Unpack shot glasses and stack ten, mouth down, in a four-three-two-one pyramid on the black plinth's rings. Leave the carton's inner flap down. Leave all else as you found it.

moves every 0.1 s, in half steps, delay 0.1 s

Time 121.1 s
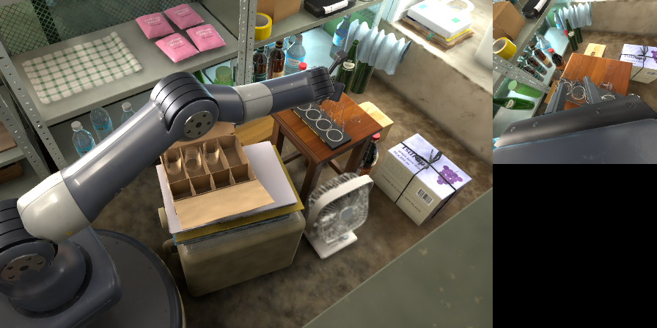C553 R564681455532564569591500458036e478617369

hold
R502500501
R505500504
R507502504
R508502507
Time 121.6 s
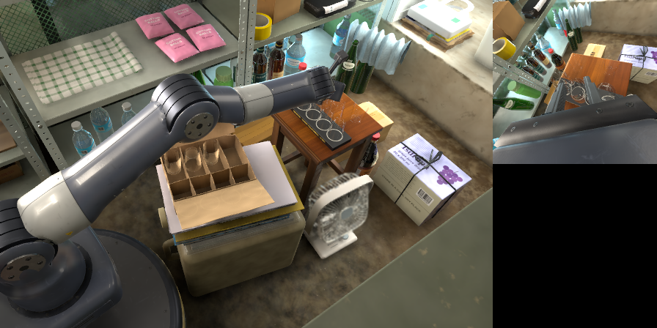C553 R565681456532565569591500458036e478619369

R508500507502500501500
R509500505
R508502503
R504504501
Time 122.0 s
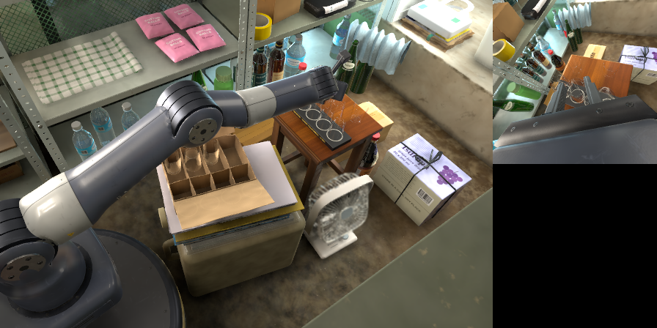C553 R567682457532564570591500458036e480623370

R500508500
R498508499
R498506499
R498498499
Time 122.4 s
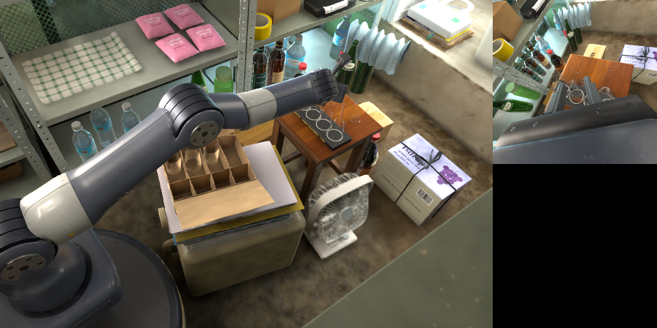C553 R567684457532564570591500458036e480624370

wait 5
R501498498500500500510
R500498500
hold
hold
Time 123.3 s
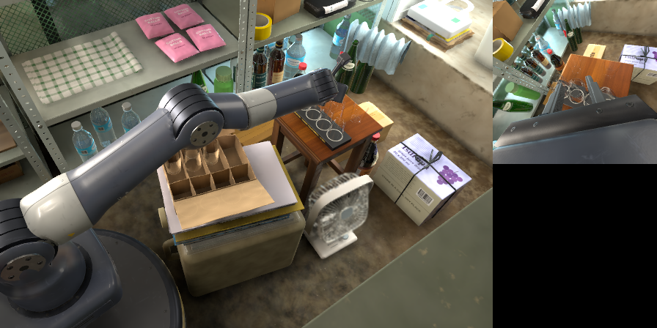C553 R567684458532564570591500458046e480625370

hold
hold
R496482492
R490466486497496495500
R472452472484480484500
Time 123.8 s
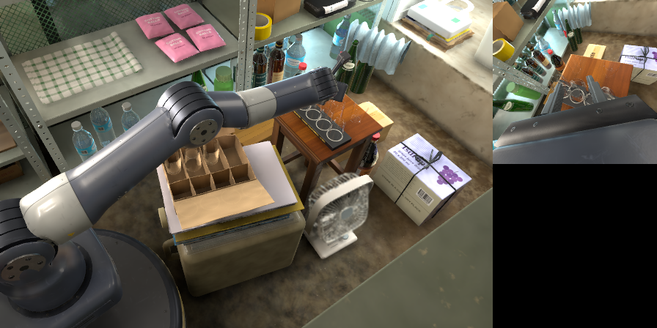C553 R567681457532564570591499459046e480623370

R448450459473462472461
R430454451464448463500
R422474451461438459500
R418484454459432459500
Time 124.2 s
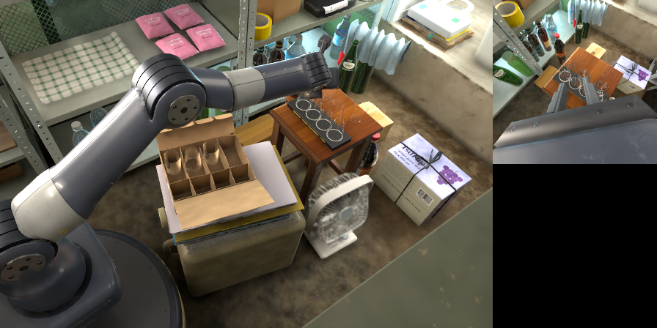C553 R553671447526573563595468498023e471601364

R424492456458430461500
R427496459460426461500
R430500464463424465500
R432502465465422467500
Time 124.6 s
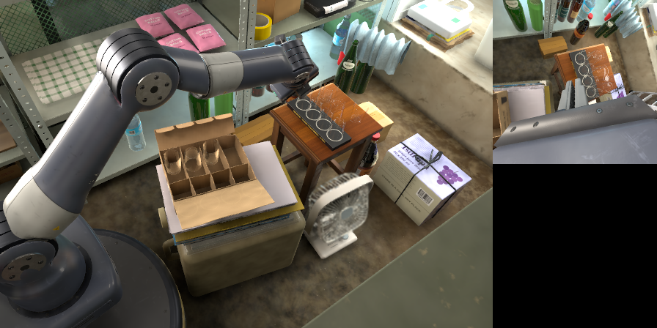C553 R539670439519582553572451549005e464592361

R432504465466420470500
R434506465467422472500
R435508468468420475500
R437510468470416475500
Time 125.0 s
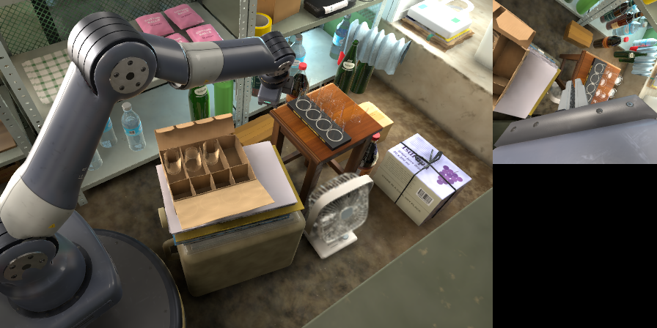C553 R524671432512591540518459589005e457585360

R436512466472414478500
R436514466474416483500
R435516468475416485500
R433520467475414487500
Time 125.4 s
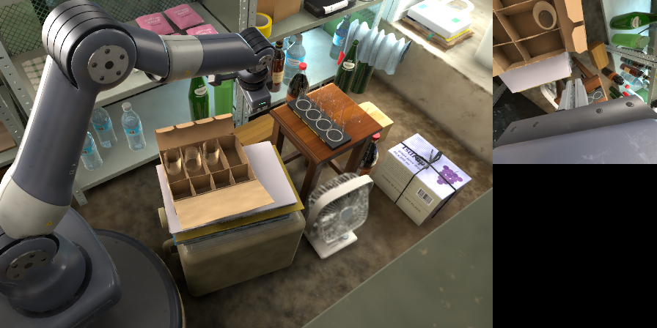C553 R510675425505597525454480586005e451580359

R432524465476414490500
R430532464477414492500
R427542465478414495500
R437554468482424498500
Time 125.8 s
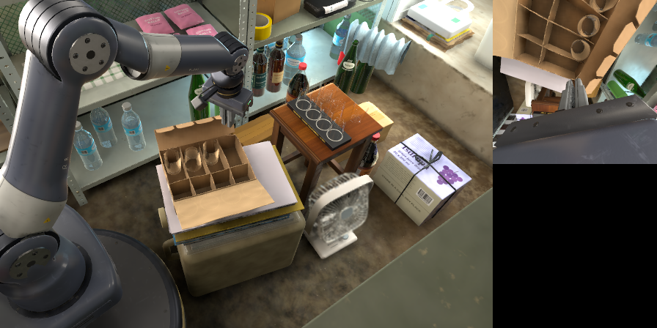C553 R493682417501600508406498534005e444577359

R448564474485434499500
R469558485489458501500
R491542495496484501500
R499522497500496500500
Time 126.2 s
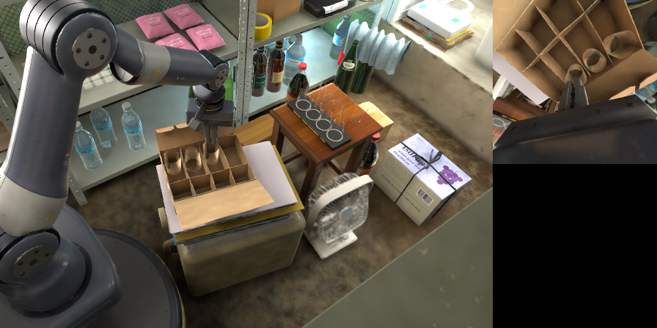C553 R486693413500600500400500502005e443579363

R501506498
R500498500500500500500
hold
hold
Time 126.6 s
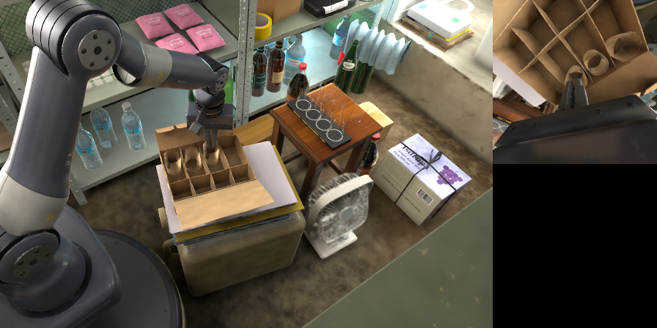C553 R486695413500600500400500501005e444580364

hold
R497512501
R495526503
R496532501
R500528500
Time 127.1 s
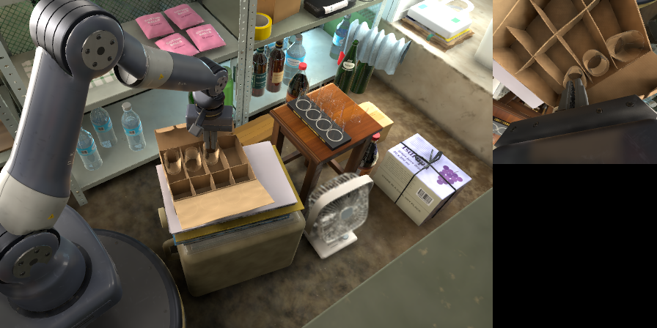C553 R485698413500600500400500501005e445581366

R500516500
R500502500500500500513
hold
hold
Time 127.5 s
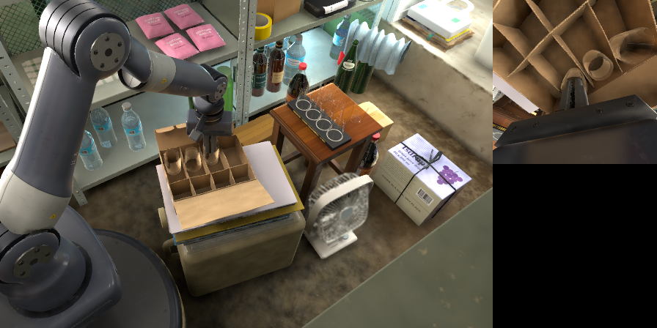C553 R485702414500600500400500501008e446583367

hold
hold
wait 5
R501480496
R501462492
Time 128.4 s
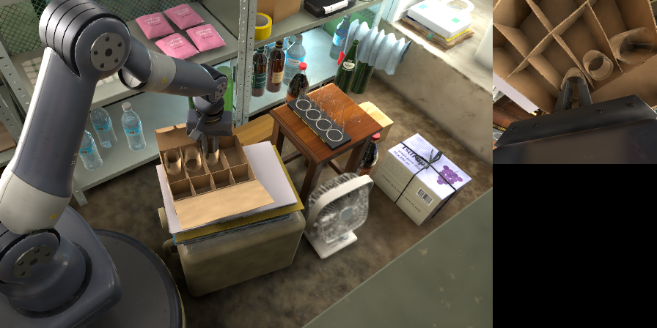C553 R485702413500600500400500501014e446583367

R502442488
R504428487
R509420486
R516420482
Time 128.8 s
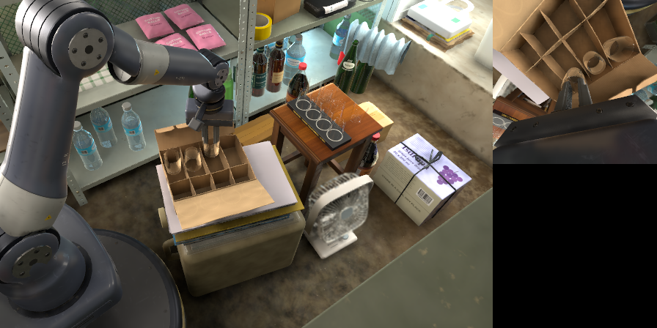C553 R486686411500600500400500501014e441576360

R546432471
R575450460
R596476452
R601500449
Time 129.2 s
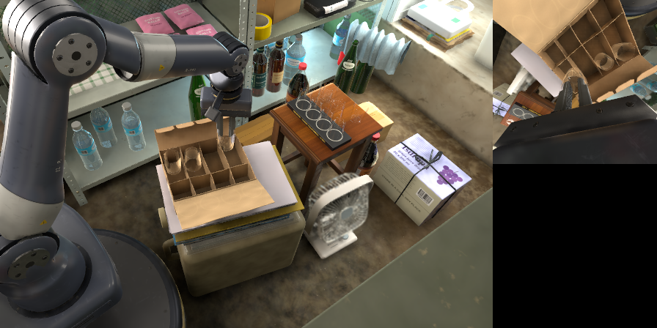C553 R498676405500600500400500501014e443574355

R606520447
R601532449
R597546450
R589556454501500498500
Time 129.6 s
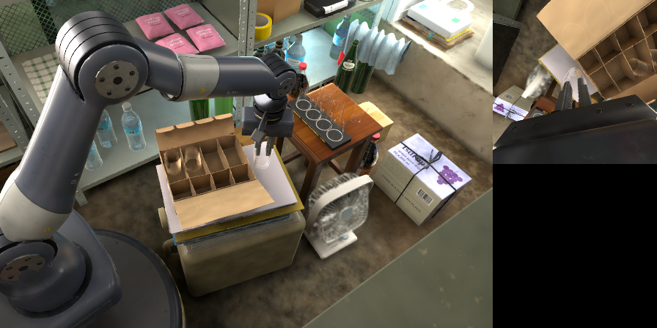C553 R521681393499600500400499501014e456581353

R576570462
R560578472
R534566486
R513546494
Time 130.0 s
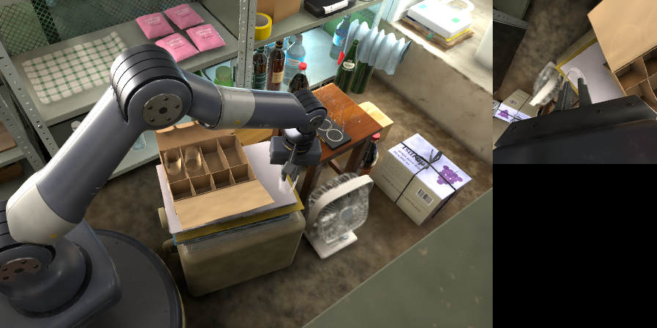C553 R536698386500600500400500501014e471594353

R503522499
R498504499
R498500499
hold
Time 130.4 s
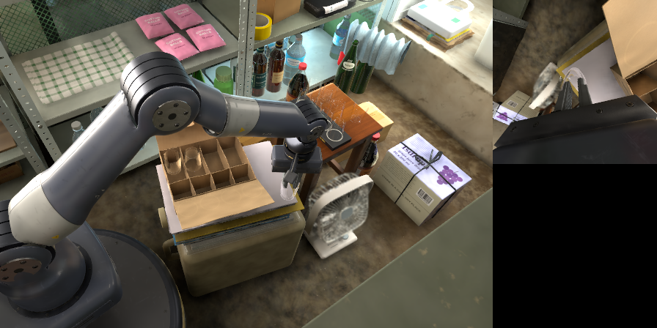C553 R537701385500600500400500501014e472596353

hold
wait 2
R497502501
R497506501
R500506500
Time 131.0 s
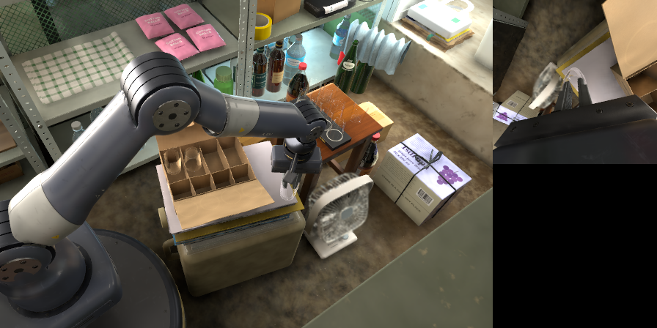C553 R537702386500600500400500501014e473596354

R501502498502500501500
R500502500
R498504499
R498506499
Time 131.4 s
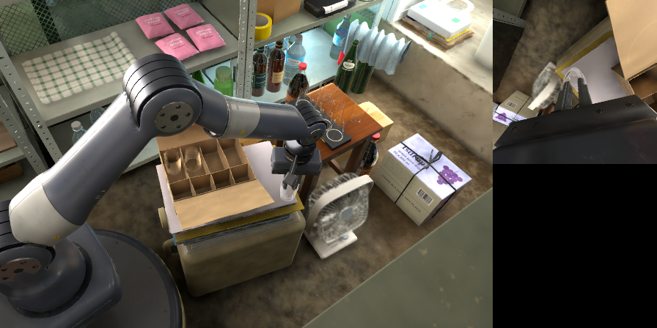C553 R537703386500600501400500501014e473597354

R498498499
hold
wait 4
R501498498500500500494
hold
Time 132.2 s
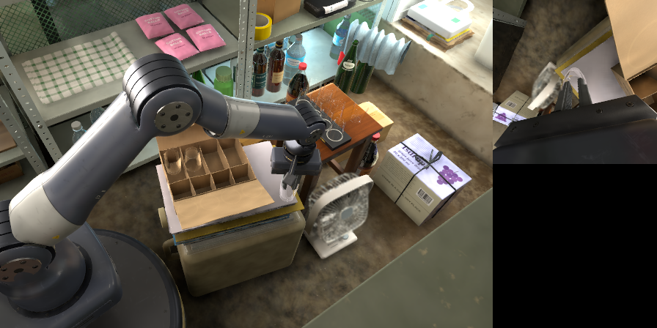C553 R537703386500600501400500501014e473597354

R500498500500500500494
hold
hold
hold
R499482497
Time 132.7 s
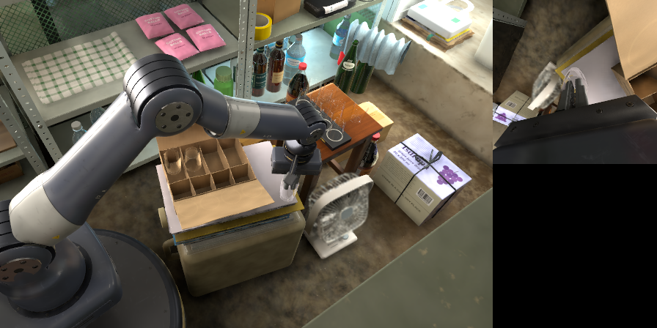C553 R537703386500600500400500501006e473597354

R499466497501500503500
R498458493509498516500
R499462485520494530540
R502474475537492542540
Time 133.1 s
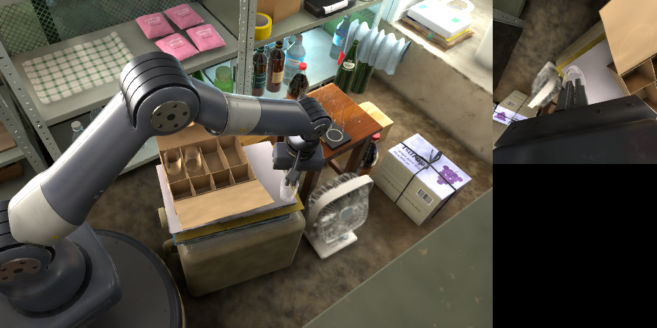C553 R537697385495600503400495501006e473595352

R503484472552490551540
R504498474563490544540
R504506476574492537540
R503512480580498527533
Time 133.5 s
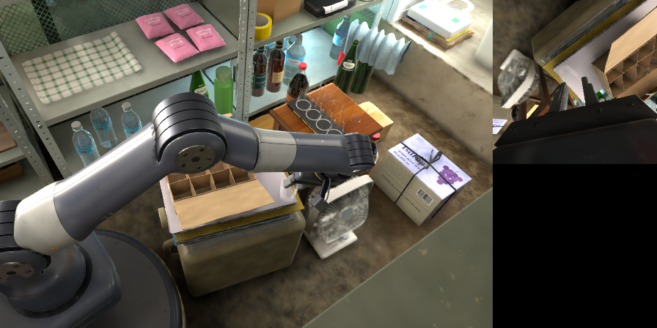C553 R538694379460582540408463483038e488611337

R503516484579504516500
R503518491580508506500
R504520493580514495500
R504524495578520488500
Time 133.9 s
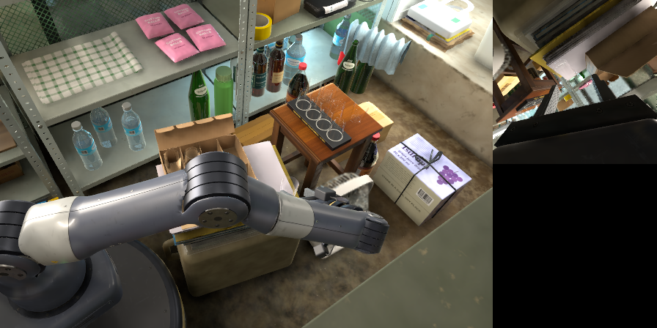C553 R538697377454547575412468466066e494623327

R503526499573524482500
R501524503554522484500
R501520504535516489500
R498510506517508493500
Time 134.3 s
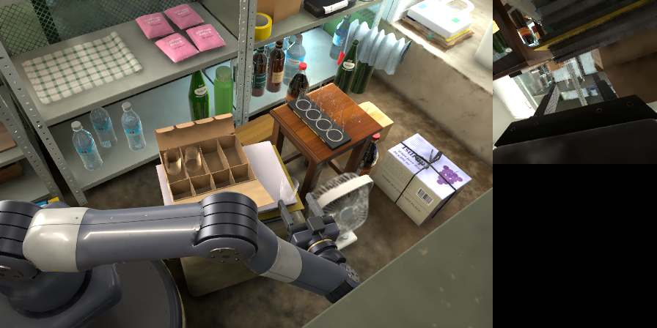C553 R539703376471506595404495471066e498637321

hold
hold
R500498500
hold
hold
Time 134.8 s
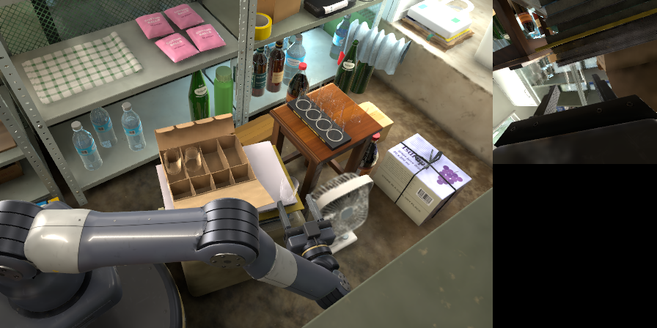C553 R539705377474500597403500474066e498640321

hold
hold
hold
R497500501
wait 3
R496498513
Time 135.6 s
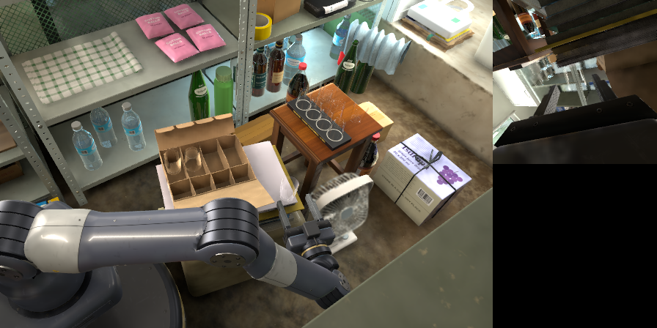C553 R539705377474500597403500474066e498640321

R493498527
R490498537
R489498539
R489496539
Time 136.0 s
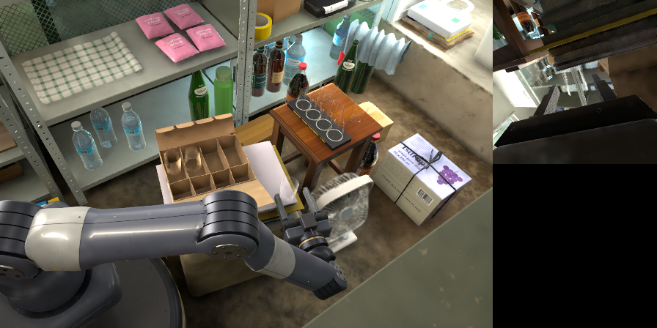C553 R537705383474500597403500474066e498639324

R491496533
R494498519
hold
hold
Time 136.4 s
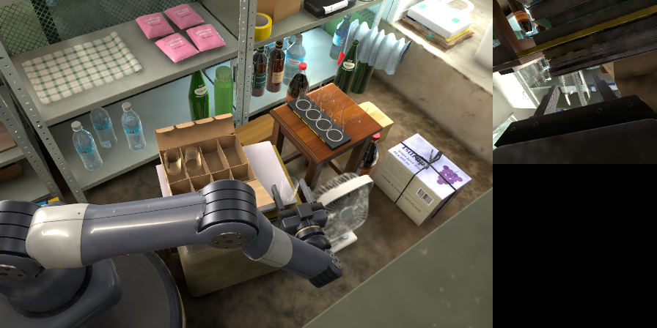C553 R536705389474500597403500474066e498638328

R500498500500500500472
hold
hold
hold
hold
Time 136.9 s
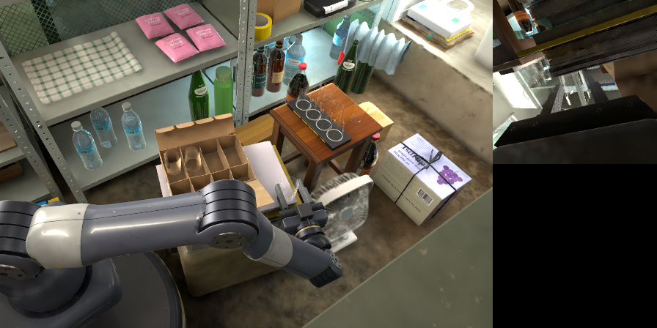C553 R536704389474500597403500474045e498638328

hold
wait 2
R504484501
R509466505
R510442520
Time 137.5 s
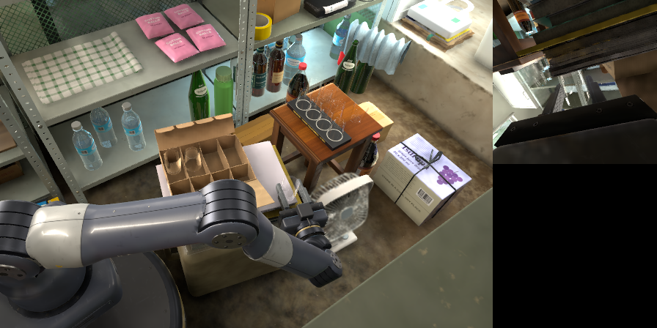C553 R536703389474500597403500474044e498637328

R508426540
R497422565499500502500
R490426581499504510500
R502438587494514536500
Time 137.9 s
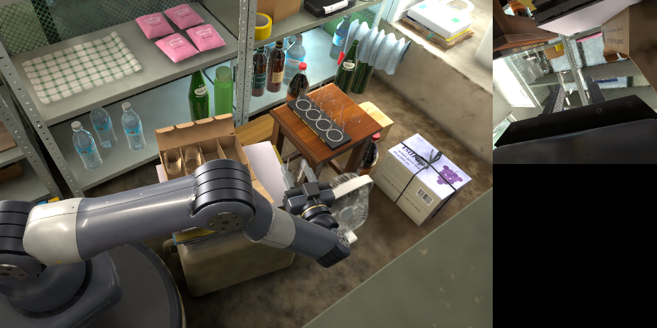C553 R538688400474500597403498474044e494624336

R521452581487522563500
R534462568489526578500
R540468556493528584500
R544470546500526589500
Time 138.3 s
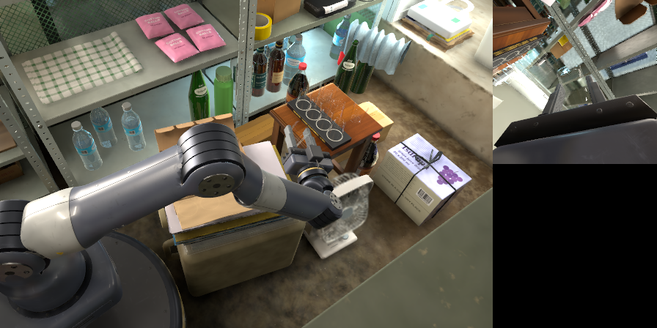C553 R543678417491499600413451492044e489617343

R544472538504526588500
R542474533508524589500
R539476528513522589500
R538480525517520588500
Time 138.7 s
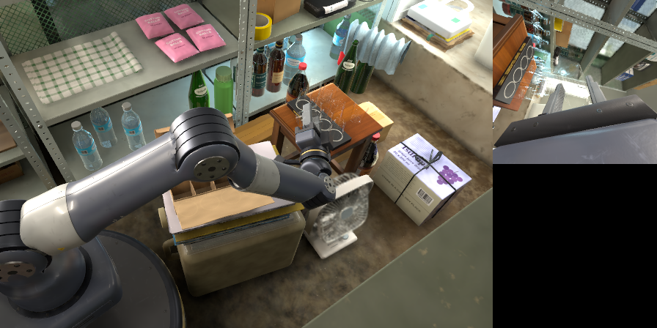C553 R551673424509496600454411501044e487615347

R537480523520520587500
R533482522523518588500
R530484518527516585500
R527488520528514585500
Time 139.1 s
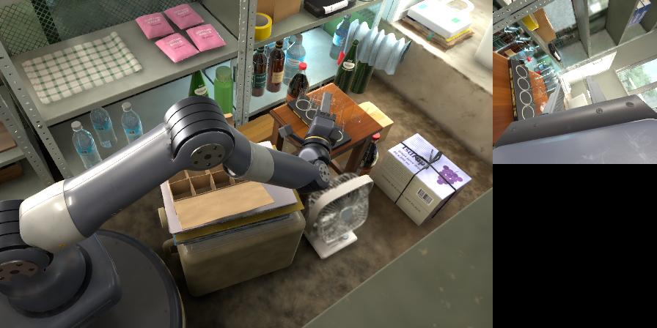C553 R560669430529494595526404486044e485613352

R525490519529514584500
R522492522533514585500
R519496525533512583500
R514500534537512584500
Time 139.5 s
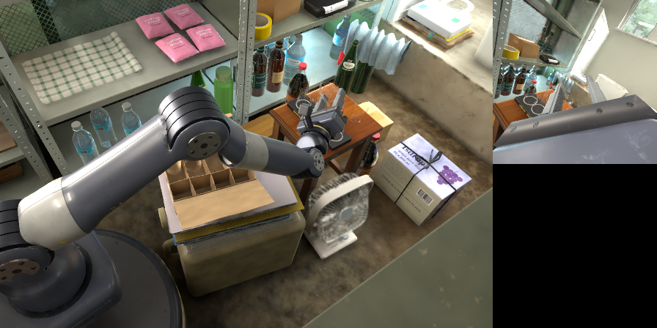C553 R565667434542495591569437465044e483612355

R506500544537512580500
R492502567526508555500
R483504589516506535500
R481520595507502517500
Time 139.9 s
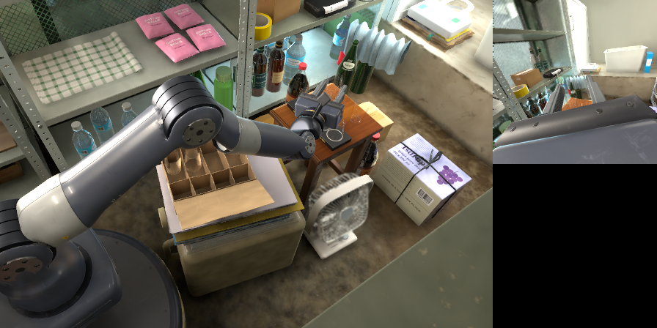C553 R566668445551499586585492449044e480613362

R486532586503500505500
R498536556
R504530531
R505514510
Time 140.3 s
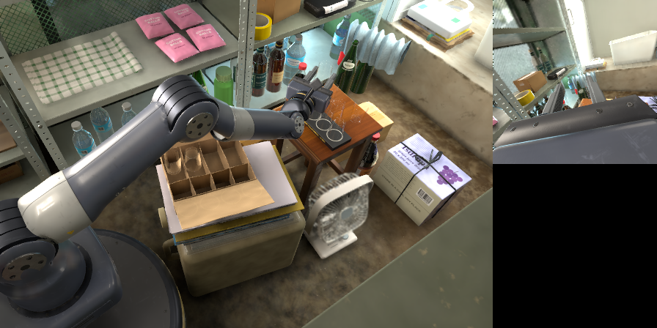C553 R564675463552500585585501448044e478625373

R501504503
hold
hold
R500500500
R502504501
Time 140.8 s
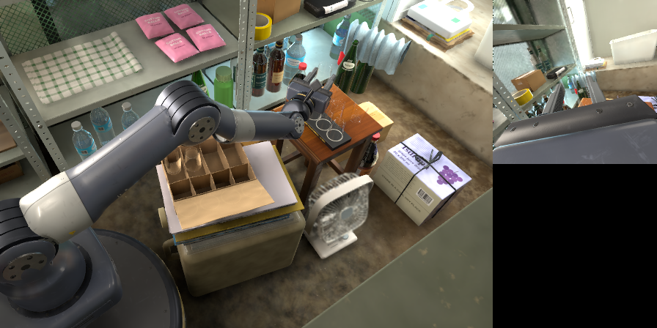C553 R564677464552500585585500448044e478626373

R502508501
R502508501501502498500
R500508500
R500506500500500500500
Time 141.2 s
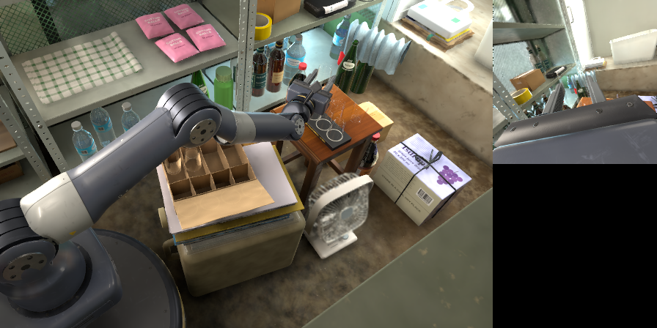C553 R565679465553499585585500447044e479628374

R501504498
R501504498
R498506499
R498506499
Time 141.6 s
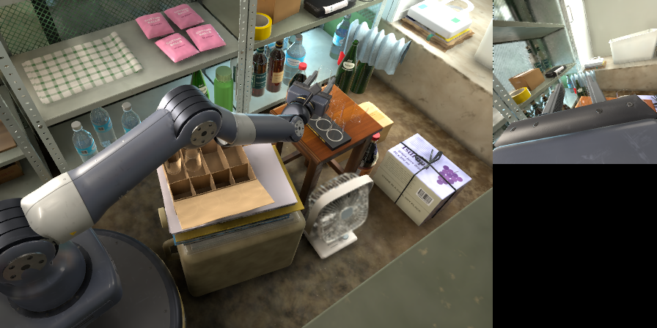C553 R565680464553500585585500447044e479629374

R500498500
hold
hold
R499496497
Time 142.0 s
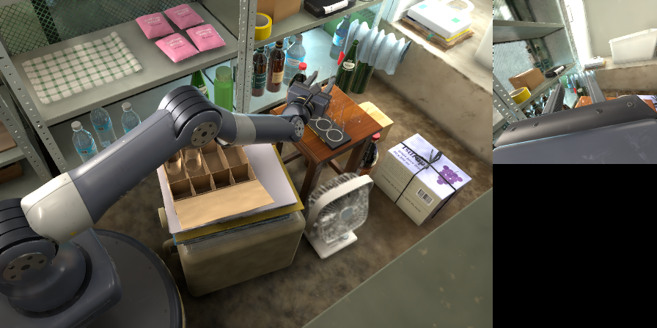C553 R565680465553500585585500447044e479629374

hold
hold
R498498499500500500512
hold
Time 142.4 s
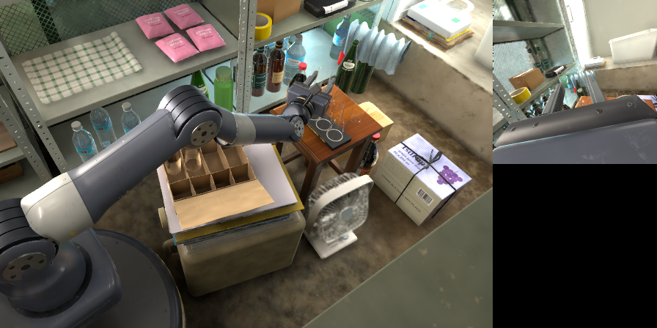C553 R565680464553500585585500447044e479629374

hold
hold
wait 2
R492488487
R485478474
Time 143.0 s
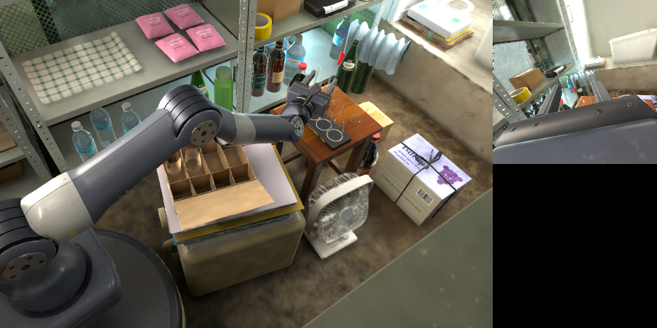C553 R564680464553500585585500447056e479627374

R479468463
R473464460
R467448461497500501500
R456438462494500504484
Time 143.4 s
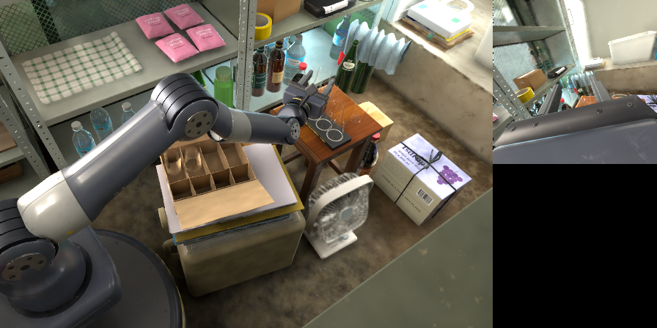C553 R560673456553500585585500447056e476613369

R434442457491498508500
R412454447486498510500
R398470445481498513500
R394486446478498514500
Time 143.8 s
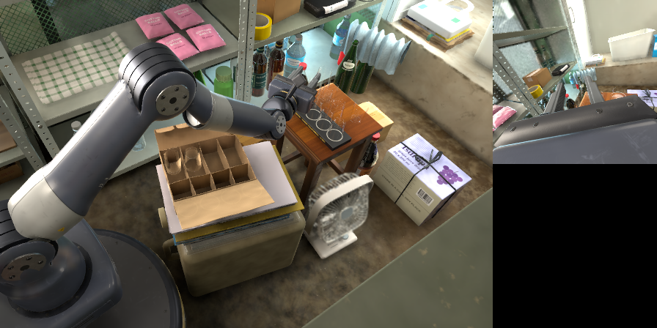C553 R544662446552511585585501447040e463591361

R396502446477496513500
R396508446477494513500
R391516447476494515500
R394522450474496515500
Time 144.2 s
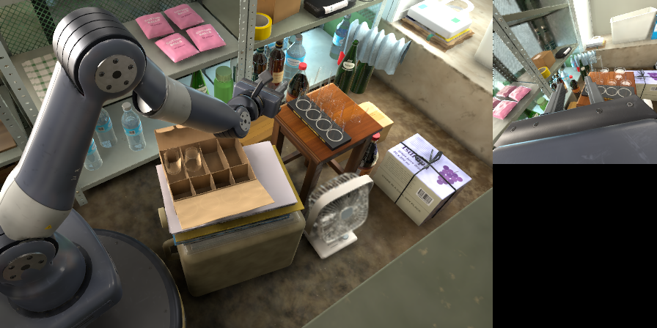C553 R524662436549527583586500449040e452579355

R393528447474494515500
R394534446475494513500
R397540449477494511500
R399544449479494512500
